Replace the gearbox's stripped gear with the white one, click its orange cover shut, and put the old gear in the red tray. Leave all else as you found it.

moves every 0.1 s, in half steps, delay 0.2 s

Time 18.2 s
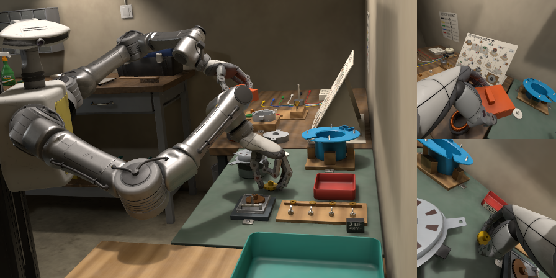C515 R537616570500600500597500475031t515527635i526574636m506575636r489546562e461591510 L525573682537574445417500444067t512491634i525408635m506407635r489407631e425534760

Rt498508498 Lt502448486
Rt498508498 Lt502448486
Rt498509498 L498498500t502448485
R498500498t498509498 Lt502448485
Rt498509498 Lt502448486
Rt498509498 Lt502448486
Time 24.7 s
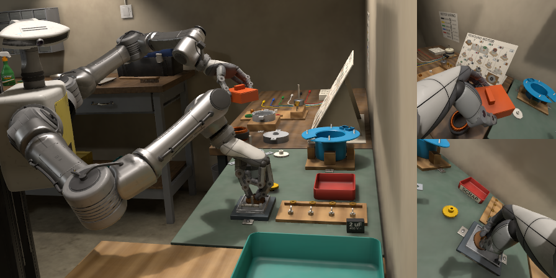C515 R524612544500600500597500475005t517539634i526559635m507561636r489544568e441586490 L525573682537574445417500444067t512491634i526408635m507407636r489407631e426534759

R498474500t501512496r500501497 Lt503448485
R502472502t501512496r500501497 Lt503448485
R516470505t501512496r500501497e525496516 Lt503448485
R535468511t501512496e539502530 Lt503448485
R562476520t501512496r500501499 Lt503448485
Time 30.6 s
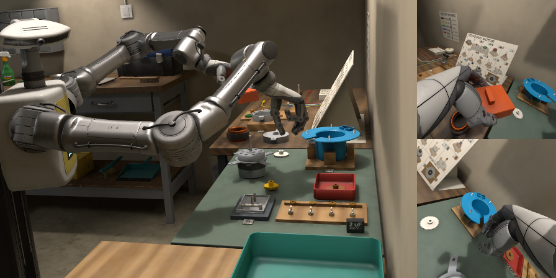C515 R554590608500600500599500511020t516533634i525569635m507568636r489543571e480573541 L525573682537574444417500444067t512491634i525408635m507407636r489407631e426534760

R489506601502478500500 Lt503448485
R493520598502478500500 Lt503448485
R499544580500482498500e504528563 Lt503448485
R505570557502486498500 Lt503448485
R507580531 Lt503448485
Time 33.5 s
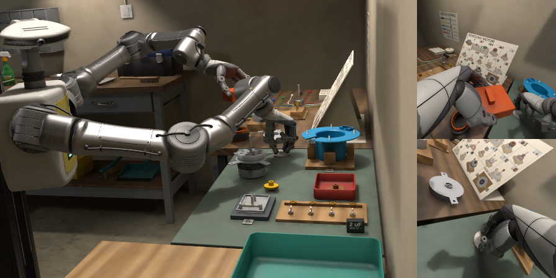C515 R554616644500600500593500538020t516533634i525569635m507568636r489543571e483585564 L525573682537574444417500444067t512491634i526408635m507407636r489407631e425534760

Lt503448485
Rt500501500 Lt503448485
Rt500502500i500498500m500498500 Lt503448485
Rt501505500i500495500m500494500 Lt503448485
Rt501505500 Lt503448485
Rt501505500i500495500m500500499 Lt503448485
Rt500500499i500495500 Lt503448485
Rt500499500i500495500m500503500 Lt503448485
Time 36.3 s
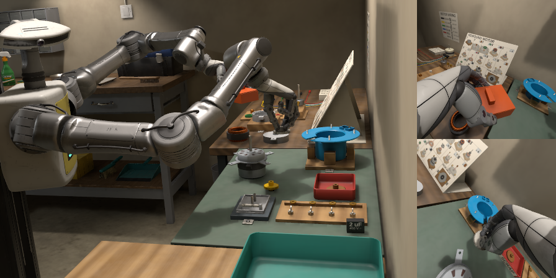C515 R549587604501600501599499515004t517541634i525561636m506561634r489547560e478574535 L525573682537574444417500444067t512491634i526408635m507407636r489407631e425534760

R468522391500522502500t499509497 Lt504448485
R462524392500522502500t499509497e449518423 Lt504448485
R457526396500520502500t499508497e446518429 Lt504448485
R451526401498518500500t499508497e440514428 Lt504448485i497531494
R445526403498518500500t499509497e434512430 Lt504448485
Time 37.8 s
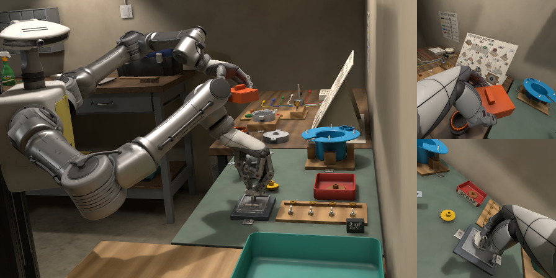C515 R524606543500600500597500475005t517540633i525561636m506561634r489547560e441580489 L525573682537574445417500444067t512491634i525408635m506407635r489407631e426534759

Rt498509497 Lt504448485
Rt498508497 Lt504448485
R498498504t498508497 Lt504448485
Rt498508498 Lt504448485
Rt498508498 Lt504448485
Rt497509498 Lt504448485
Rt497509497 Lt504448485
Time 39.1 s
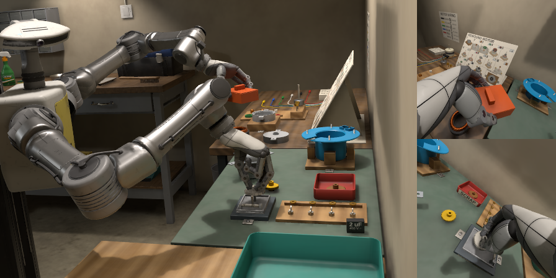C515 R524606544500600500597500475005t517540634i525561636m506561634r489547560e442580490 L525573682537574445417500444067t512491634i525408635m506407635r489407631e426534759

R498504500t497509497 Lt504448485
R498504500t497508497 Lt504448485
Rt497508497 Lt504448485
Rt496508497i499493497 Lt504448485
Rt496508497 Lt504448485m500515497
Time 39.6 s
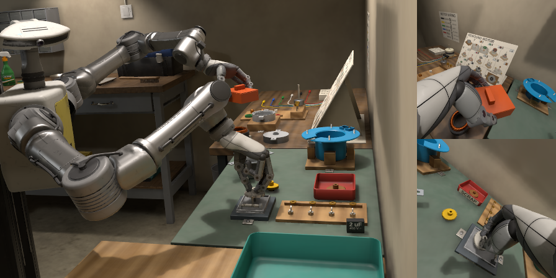C515 R524608544500600500597500475005t517540634i525561636m506561634r489547560e441581489 L525573682537574445417500444067t512491634i525408635m506407635r489407631e426534759

Rt496509498 Lt503448485
R498502502t496509498 Lt503448485
R498508502t496509497i499494498 Lt503448486i498531495
R498514502t496509497 Lt503448486
R498514502t496509497 Lt503448485
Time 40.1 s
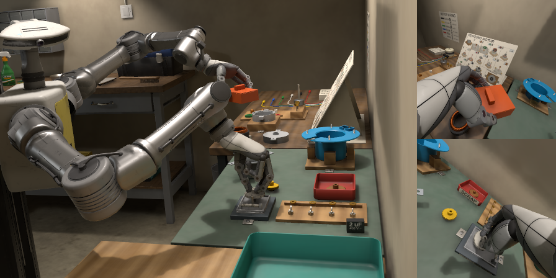C515 R524608544500600500597500475005t517540634i526560635m506561634r489547560e441581489 L525573682537574445417500444067t512491634i525408635m507407635r489407631e426534759

R498510502t496509497i498493498 Lt503448485
R498506502t496509497 Lt503448485
Rt496509497 Lt503448485
R498500502t496509497 Lt503448485
Rt496509497 Lt503448485
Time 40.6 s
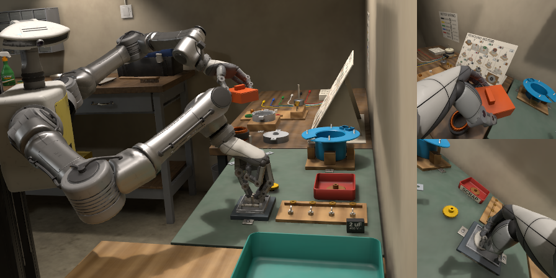C515 R524612544500600500597500475004t517540634i526560635m506561634r489547560e441582489 L525573682537574445417500444067t512491634i525408635m507407635r489407631e426534759

Rt496509497 Lt503448486
Rt496509497 Lt503448486
Rt498505499i499497499m500499500 Lt503448485
R498496500t500501500i500499500m500499500 Lt503448485
Rt500499500i500501500m500501500 Lt503448485
R498492502 Lt503448486
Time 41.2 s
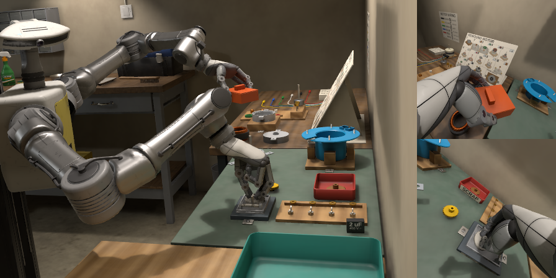C515 R524612544500600500597500475005t517540634i525560635m506561634r489547560e441582489 L525573682537574445417500444067t512491634i525408635m507407635r489407631e426534759

R498486502t500499500i500501500m500502500 Lt503448486m500515498
R498476502i500501500m500502500 Lt503448485
R501468508t499496500i500505500m500505500 Lt503448485
R508460519t499492500i500510500m500509501r500498505 Lt503448485
R520462542t498489500i500512500m500512501r500497507 Lt503448485
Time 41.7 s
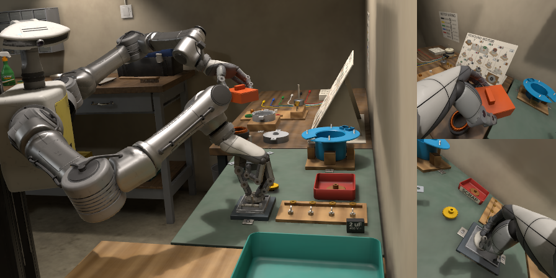C515 R524609544500600500597500475009t516538634i526562636m506563634r489547560e441581489 L525573682537574445417500444067t512491634i525408635m507407635r489407631e426534759

R534474569t498489500i500512500m501513501r500497507e567508554 Lt503448485
R542488586t498490500i500510500m501511501r500499506e576516569 Lt503448485
R544502592500500498500m500506501e575518579 Lt503448485
R537516578m500501500 Lt504448485
R523532552r500500501 Lt504448485
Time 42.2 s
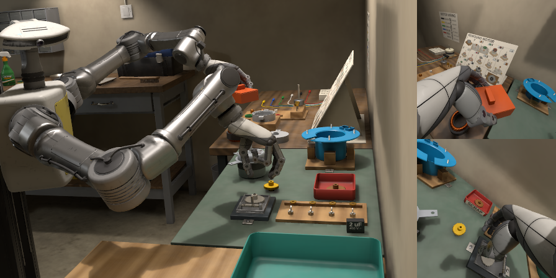C515 R531602557499600500597501475040t514524634i526579636m507580635r489543569e454581500 L525573682537574445417500444067t512491634i525408635m507407636r489407631e426534759

R512532527 Lt504448485
R503518512 Lt504448485
R500504502 Lt504448485
Lt504448485
Lt504448485
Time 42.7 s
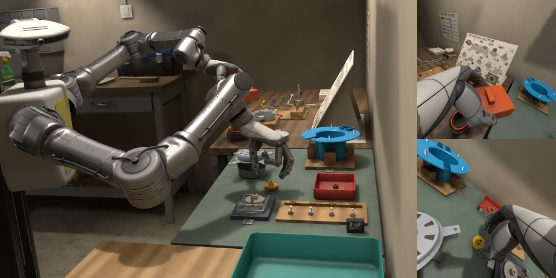C515 R537608570500600500597500475045t514520634i526581636m507581635r489543571e462585510 L525573682537574445417500444067t512491634i525408635m507407636r489407631e426534760

Lt504448485
Lt504448485
Lt504448485
Lt504448485
Lt504448485
R496498500 Lt504448485
Lt504448485
Lt504448485
Lt504448485
R498502500 Lt504448485
R498514500 Lt504448485
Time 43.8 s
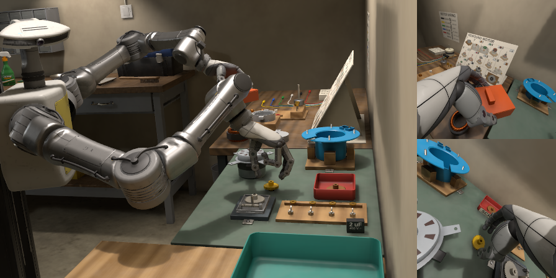C515 R537609570500600500597500475045t514520634i526581636m507581635r489543571e462585509 L525573682537574445417500444067t512491634i525408635m507407636r489407631e426534760

R498528500 Lt504448485
R496532500 Lt504448485
R496526500 Lt504448485
R498516500 Lt504448485
R498508502 Lt504448485
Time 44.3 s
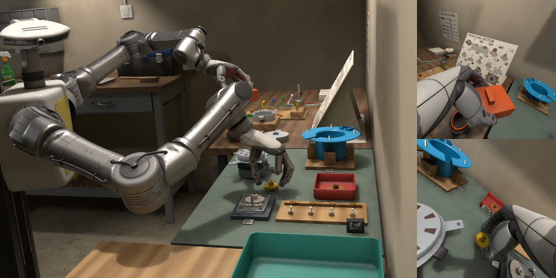C515 R537614570500600500597500475045t514520634i526581636m507581635r489543571e461587509 L525573682537574445417500444067t512491634i525408635m507407636r489407631e426534760

Lt504448485
R498498500 Lt504448485
Lt504448485
Lt504448485
Rt501503500i500497500m500498500 Lt504448485
Rt501506500i500494500m500495500 Lt504448485
Rt501506500i500494500m500495500 Lt504448485
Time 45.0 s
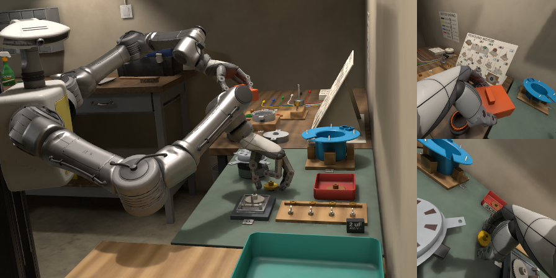C515 R537616570500600500597500475045t514520634i526581636m507581635r489543571e460588508 L525573682537574445417500444067t512491634i525408635m507407636r489407631e426534760

Rt501505500i500494500m500495500 Lt504448485
Rt501505500i500494500m500495500 Lt504448485m499516497
Rt500500499i500499500m500495500 Lt504448485
Rt500503499i500497499m500499499 Lt504448485
Rt501508498i499495499m500499499r500500499 Lt504448485
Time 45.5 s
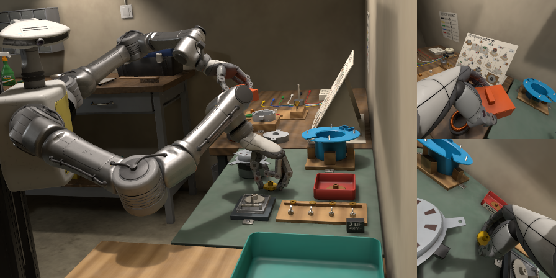C515 R537616570500600500597500475032t514526635i526574636m507574636r489543571e460588508 L525573682537574445417500444067t512491634i525408635m507407635r489407631e426534760

R498494500t501511498i499495499m500498499r500500497 Lt504448485
R496474498t501510498 Lt504448485
R493450489t501509498m500497499r500500497e504482498 Lt504448485
R483440466t501508499i499494499r500500497e491476483 Lt504448485
R471444441t501508499r500500497e473474463 Lt504448485
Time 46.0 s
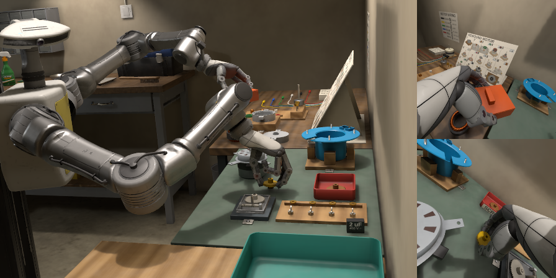C515 R536613569500600500597500475031t515527634i526574636m507574635r489543568e460587508 L525573682537574445417500444067t512491634i525408635m507407635r489407631e426534760

R463460420 Lt504448485
R458480410t501509498r500501497 Lt504448485
R458494408 Lt504448485
R458500410 Lt504448485
R465506424t500508498r500501499e436494454 Lt504448485
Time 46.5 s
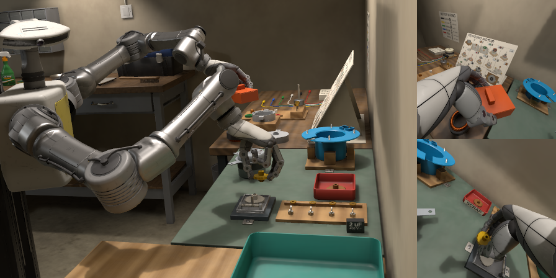C515 R528603551501600500597499475031t515527634i526574636m507574635r489544564e451581497 L525573682537574444417500444067t512491634i525408635m507407635r489407631e426534760

R473508443 Lt504448485
R485506470 Lt504448485
R493500491 Lt504448485
Lt504448485
Lt504448485
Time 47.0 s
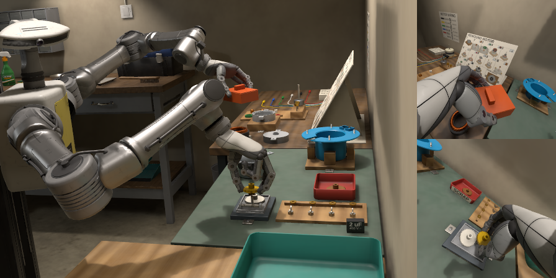C515 R522605536500600500597500475031t515526634i526574636m507574635r489545562e435578485 L525573682537574445417500444067t512491634i525408635m507407635r489407631e426534760

Lt504448485
Rt500508499r500501499 Lt504448485
Lt504448485
R498500500 Lt504448485
Rt500509498 Lt504448485
R498502498t500509498 Lt504448485
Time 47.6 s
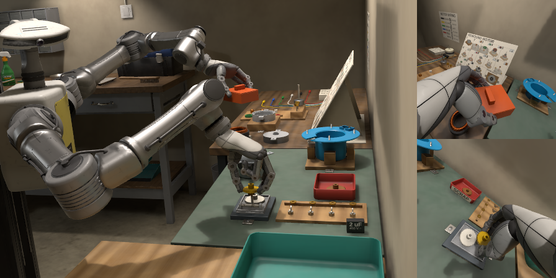C515 R522605536500600500597500475031t515526634i526574636m507574635r489546561e435578485 L525573682537574445417500444067t512491634i525408635m507407635r489407631e426534759

R498504500t500509498 Lt504448485
R498506500t500508498 Lt504448485
R498506502t500508498 Lt504448485
Rt500508499 Lt504448485
Rt500508499i500494498 Lt504448485
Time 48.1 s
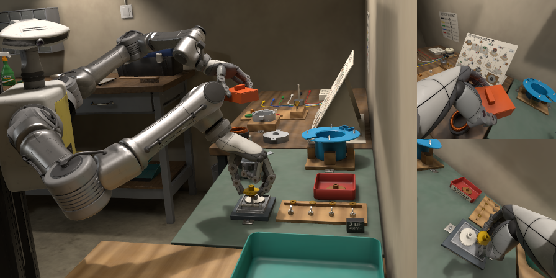C515 R522606536500600500597500475031t515526634i526574636m507574635r489546561e435578485 L525573682537574445417500444067t512491634i525408635m507407635r489407631e426534759

Rt500508499 Lt504448485
Rt500509499m500498500 Lt504448486
Rt500509499i499495499 Lt504448486
R498498502t500509498 Lt504448485
R498490502t500509498 Lt504448485
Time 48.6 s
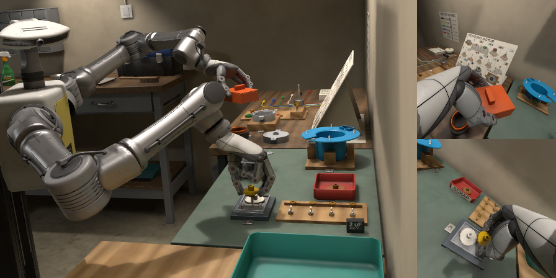C515 R522606536500600500597500475031t515526635i526573635m507574635r489546561e435578485 L525573682537574445417500444067t512491634i525408635m507407635r489407631e426534759

R498486502t500508498 Lt504448485
R498488500t500508498 Lt504448486
Rt500508498 Lt504448486
Rt500508499 Lt504448485
Rt500508499 Lt504448485
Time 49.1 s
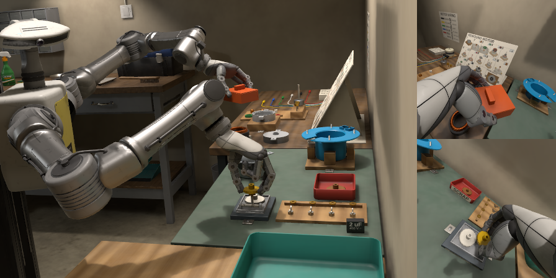C515 R522605536500600500597500475031t515526634i526574636m507574635r489546561e435578485 L525573682537574445417500444067t512491634i525408635m507407635r489407631e426534759

Rt500508499 Lt504448485
Rt500509498 Lt504448486
Rt500509498 Lt504448486
Rt500508498 Lt504448485
R496498504t500508498m500497499 Lt504448485
R496500504t500508499 Lt504448485
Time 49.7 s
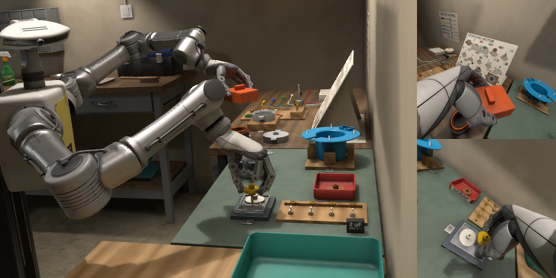C515 R522605536500600500597500475031t515527634i526574636m507574635r489546561e435578485 L525573682537574445417500444067t512491634i525408635m507407635r489407631e426534759

R498502504t500508499 Lt504448486
R498506502t500508499 Lt504448486
R498506500t500509498 Lt504448485
R498504500t500509498 Lt504448485
Rt500508498 Lt504448485
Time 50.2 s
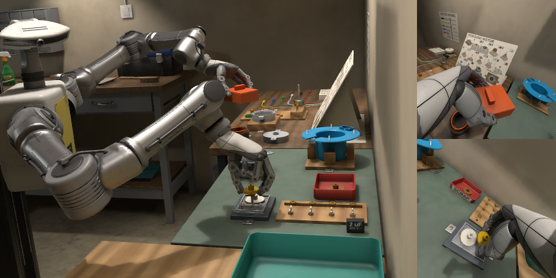C515 R522606536500600500597500475031t515526635i526574636m507574635r489546561e435578485 L525573682537574445417500444067t512491634i525408635m507407635r489407631e426534759

Rt500508498 Lt504448485
R498498502t500508498 Lt504448485
Rt500508499 Lt504448485
Rt500508499 Lt504448485
Rt500509499 Lt504448485
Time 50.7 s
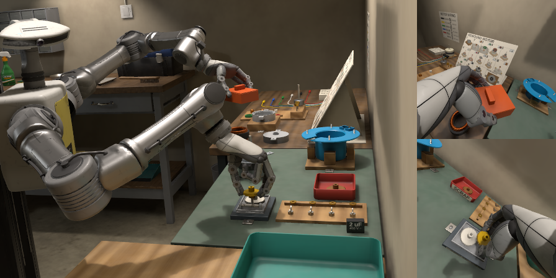C515 R522607536500600500597500475031t515526634i526574636m507574635r489546561e435578485 L525573682537574445417500444067t512491634i525408635m507407635r489407631e426534759

Rt500509498 Lt504448485
Rt500508498 Lt504448485
Rt500508498 Lt504448485
Rt500508498 Lt504448485
Rt500508498 Lt504448485
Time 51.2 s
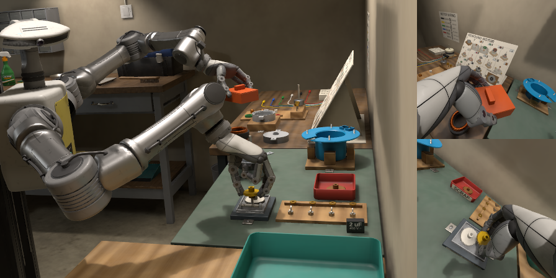C515 R522607536500600500597500475031t515526634i526574636m507574635r489546561e435578485 L525573682537574445417500444067t512491634i525408635m507407635r489407631e426534759

Rt500508499 Lt504448485
R496504504t500508499 Lt504448485
R496514504t500509499 Lt504448485
R498520502t500508498 Lt504448485
R498522502 Lt504448485
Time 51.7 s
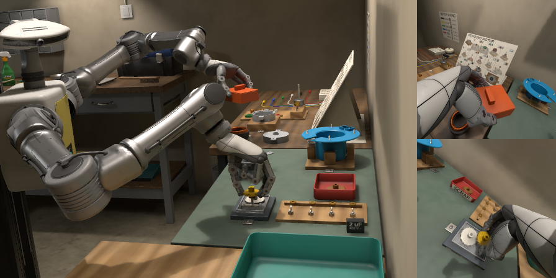C515 R522607536500600500597500475031t515526634i526574636m507574635r489546561e435578485 L525573682537574445417500444067t512491634i525408635m507407635r489407631e426534759

R498518502t500508498 Lt504448485m500515498
R498512502 Lt504448485
Lt504448486
Lt504448485
Lt504448485
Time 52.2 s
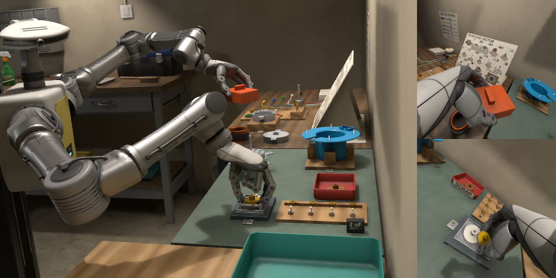C515 R522612536500600500597500475031t515527634i526574636m507574635r489546561e434580485 L525573682537574445417500444067t512491634i525408635m507407636r489407631e426534759

Lt504448485
Lt504448485
Rt500504499i499497499m500498499 Lt504448485
Rt500501500i500499500m500499500 Lt504448485
Rt500499500i500501500m500501500 Lt504448485
Rm500501500 Lt504448485
Rt500499500i500501500m500501500 Lt504448485
Rt500498500i500501500m500501500 Lt504448485
Rt499494500i500505500m500505500 Lt504448485
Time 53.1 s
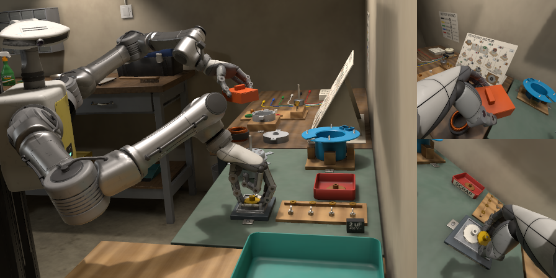C515 R522612536500600500597500475034t515526634i526576636m507576635r489546561e434580485 L525573682537574445417500444067t512491634i525408635m507407636r489407631e426534759

Rt499492500i500505500m500506500r500498505 Lt504448485
Rt499492500m500503500r500499506 Lt504448485
Rt499491501r500499506 Lt504448485
Rt500498500r500499505 Lt504448485
Rt500502500i499501500 Lt504448485
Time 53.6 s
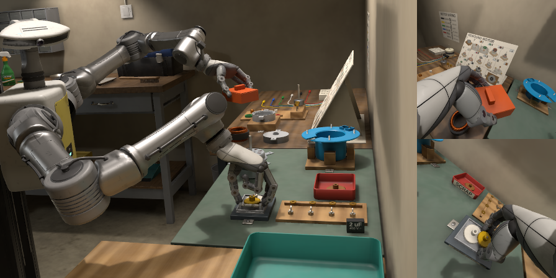C515 R522612536500600500597500475045t513519634i526580636m507581636r489545567e434580485 L525573682537574445417500444067t512491634i525408635m507407636r489407631e426534759

R498492500t501504500r500499502 L497498486500502500500t504448485
R498478500i499502499 L498498460500508500500t504448485
R498458498i500501500r500500501 L498498430500512500500t504448485
R498440496498500496500 L498498407500516500500t504448485e550496458
R497426486495500488500i501499500 L498500393500520500500t504448485e557494447
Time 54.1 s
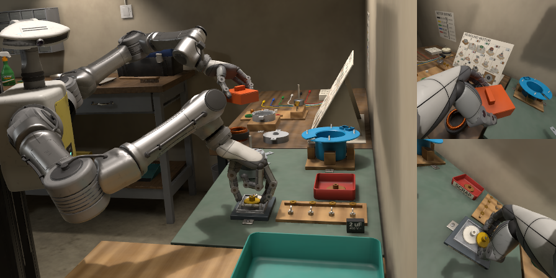C515 R522609536500600500597500475044t514521634i525581635m507581636r489543571e434580485 L525573676535574443415500447067t512491634i525408635m507407636r489407631e428534758

R498418474490500477500 L496498387498520500500t504448485
R499420464487500469500e464466479 L496498385498520500500t504448485
R500434460485500465500e456472476 L496498387498520498500t504448485
R500444458485500463500e448470477 L498498387500520500500t504448485
R500450458485500463500e446470479 L498498387500520500500t504448485
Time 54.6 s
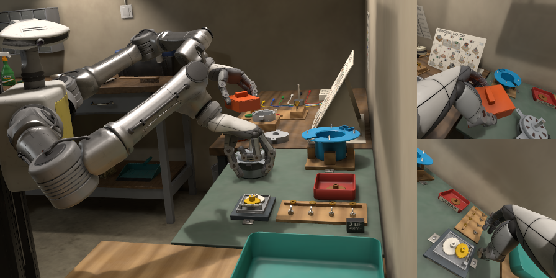C515 R523590530519598492595480476043t514521634i526580635m507581636r489544571e430571482 L525573647524574438407499463067t512491634i525408635m507407636r489407631e442533745

R500452458485500465500 L498500389498520500500t504448485
R500452458485500465500 L498498389498520500500t504448485
R500454460485500465500 L498498389498520500500t504448485
R499456462487500465500 L498498387498520498500t504448485
R501460468489500471500 L498498387498522498500t504448485
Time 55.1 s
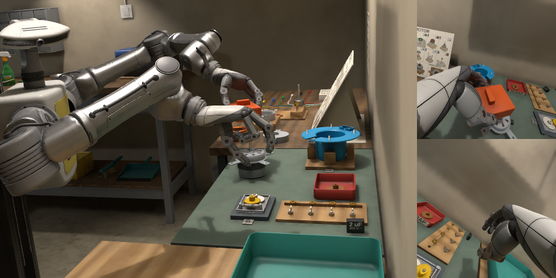C515 R525577517549585480583448481043t514521634i526580635m507581636r489544571e414561476 L524573616512575434402498481067t512491634i525408635m507407636r489407631e455534726

R500470476490500477500 L498498387498522500500t504448485
R497482484493500485500 L500500390498520500500t504448485
R497490494 L498500387498518498500t504448485
L498496387498520498500t504448485
L498496387498520500500t504448485
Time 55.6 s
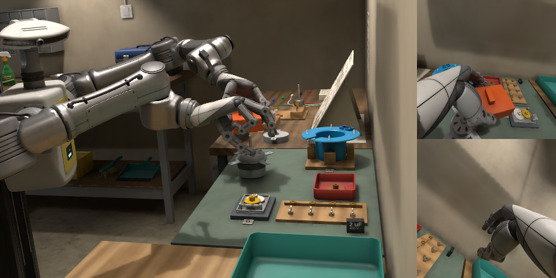C515 R526569510565571474570430486043t514521634i526580635m507581636r489544571e405554475 L524574586499574433400498500067t512491634i525408635m507407636r489407631e465539703

L498500387498520500500t504448485
R496498500 L498502387498518498500t504448485
L500516394498518498500t504448485
L499540403498516498500t504448485m499516497
L499568426498512500500t504448485
